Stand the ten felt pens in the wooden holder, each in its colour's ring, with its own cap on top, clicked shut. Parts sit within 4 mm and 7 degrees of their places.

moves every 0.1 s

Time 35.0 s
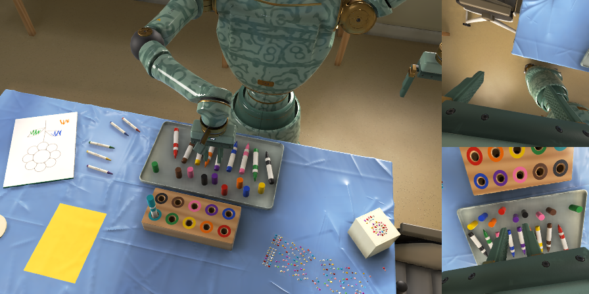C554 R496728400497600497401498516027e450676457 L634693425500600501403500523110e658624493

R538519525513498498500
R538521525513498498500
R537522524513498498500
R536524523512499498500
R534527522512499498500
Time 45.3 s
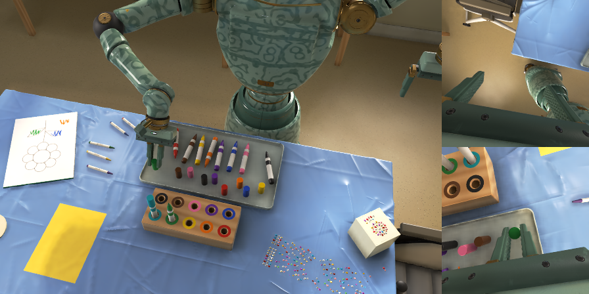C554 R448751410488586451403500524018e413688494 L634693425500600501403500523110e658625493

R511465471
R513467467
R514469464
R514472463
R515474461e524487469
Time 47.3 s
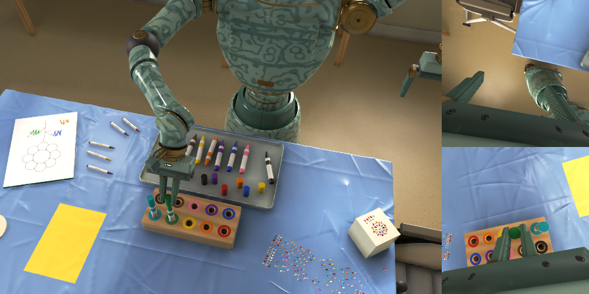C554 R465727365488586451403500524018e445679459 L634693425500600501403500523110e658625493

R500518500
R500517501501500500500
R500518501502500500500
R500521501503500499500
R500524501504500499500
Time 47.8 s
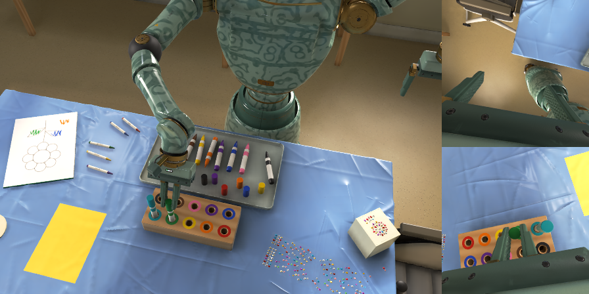C554 R465732365488586450403500524018e446683459 L634693426500600500403500523110e658624493

hold
R499509501503500500500
R499495501501500500500e496493502
R499492500500500500500
hold
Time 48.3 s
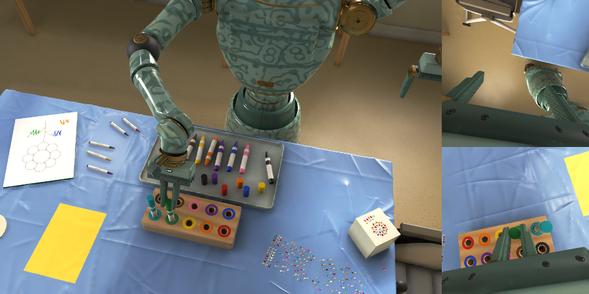C554 R465731364488586451403500524018e445681459 L634693425500600501403500523110e657625493

R501495501
hold
hold
hold
hold
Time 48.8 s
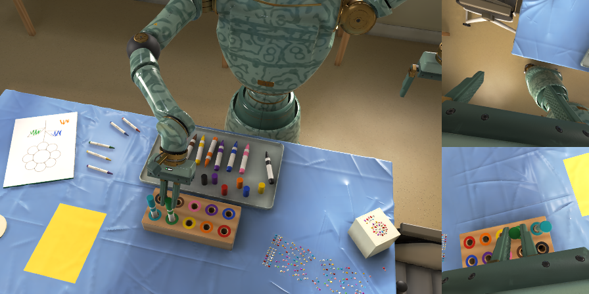C554 R465730365487586451403500524018e445681459 L634693425500600501403500523110e658625493

R500503501
R500507501500500499515
hold
R499501500
hold
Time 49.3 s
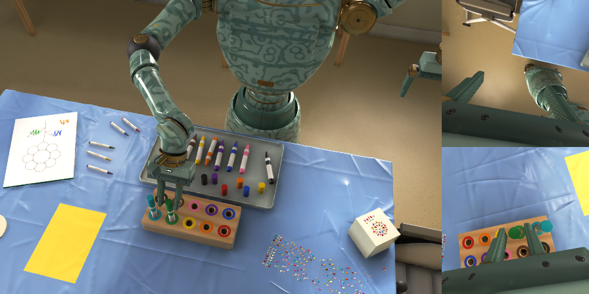C554 R465732365488586451403500524033e445682459 L634693425500600501403500523110e658625493

R501500502500499501494
R503503510499499501500
R505506521
R507510532498499500500
R509512540498498500500
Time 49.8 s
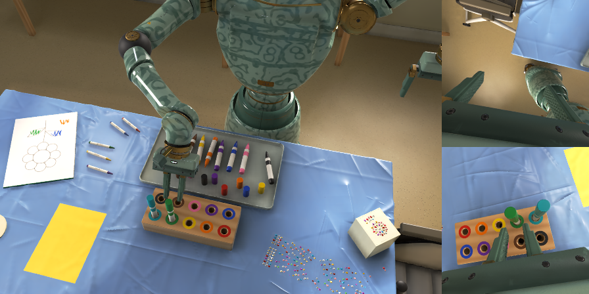C554 R468735374488585448403500523027e438682464 L634693425500600501403500523110e658625493

R510513544
R511513544499499500500e478501519
R511514543499499500500
R511514543499498500500
R511515544499498500500
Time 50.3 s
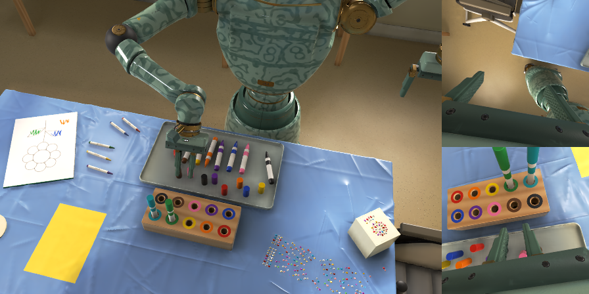C554 R473742396489583445402500520027e427684474 L634693425500600501403500523110e658625493

R511514544498499500500
R511514544498499500500
R511514543499499501500
R511515543499498501500e493508510
R510515542e494509510
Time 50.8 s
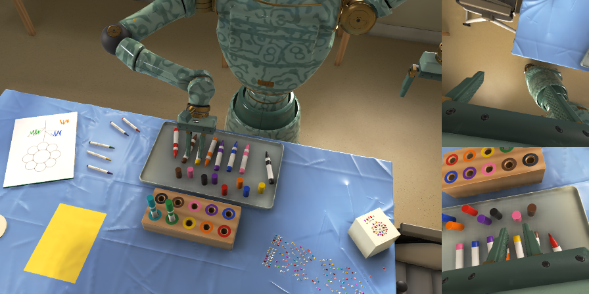C554 R479749419490581442401500517027e421689481 L634693425500600501403500523110e658625493

R509514537499499500500e496511509
R508512531498499500500e498511507
R506510523
R504507515499499500500
R502504508
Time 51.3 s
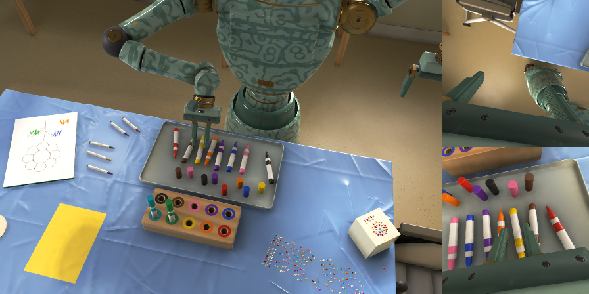C554 R482755431491579440401500516027e420694485 L634693425500600501403500523110e658625493

hold
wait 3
R500500500
R500501499
hold
hold
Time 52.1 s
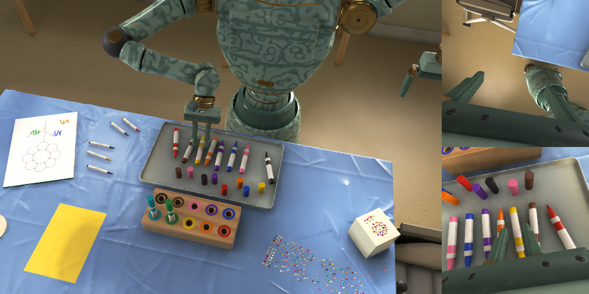C554 R482755431491579440401500516027e420695485 L634693425500600501403500523110e658625493

hold
R500507501
R500514501
R500515501
R500512500
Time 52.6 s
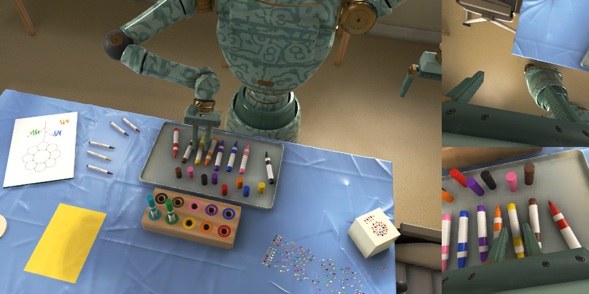C554 R482760431491579440401500516027e420697485 L634693425500600501403500523110e658625493

R500507501
hold
hold
R500499500500500501473
hold
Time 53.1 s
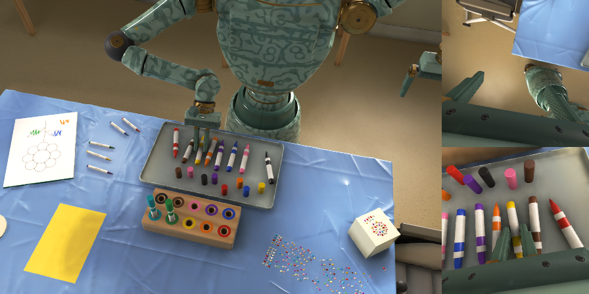C554 R482761431490579440401499516015e421699485 L634693425500600501403500523110e658625493

hold
hold
R500498500500499500500
R500487500501496503500
R500473500503492507500
R499460495505489511500e501467488
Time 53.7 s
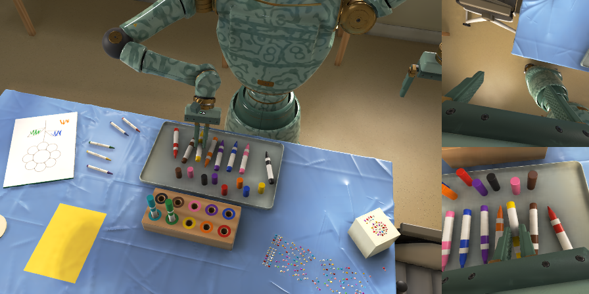C554 R482754431490580441401493508014e420695484 L634693425500600501403500523110e658625493

R498456490506485514500
R499469492506473521500
R499487497506461528500
R499498500507454532500
R500500500507453532500
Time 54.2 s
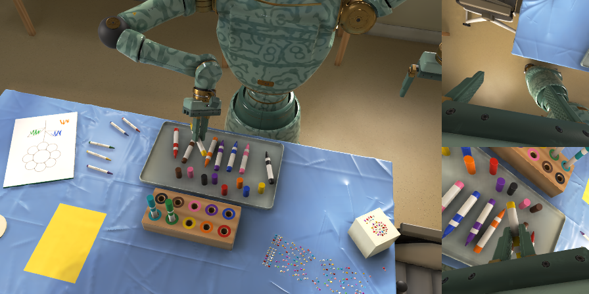C554 R482744429487582444427454450014e421682480 L634693425500600501403500523110e658624493

R501500500507453532500e503486495
R500499501507453532500
R500499501507453532500
R500499498507456530500
R499496483505471522500
